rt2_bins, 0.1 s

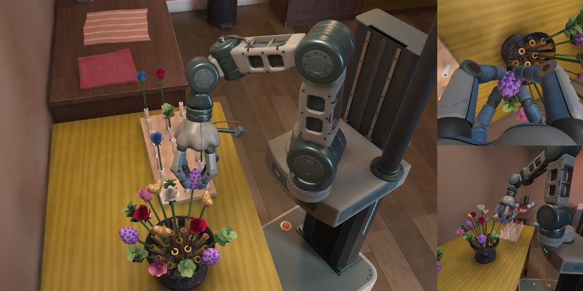R 430 -38 1022, 27 27 -93, 95 9 30, 29, tips 0 -23 157, 23 0 157, 0 25 157, -27 0 157. Base. Camera 771 571 1847, -39 -58 -71, -83 56 0

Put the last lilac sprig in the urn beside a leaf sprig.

0 130 129 123 128 128 128 233 128 128 128 128 128 128 128 128 128 128 128 128 128 128 128
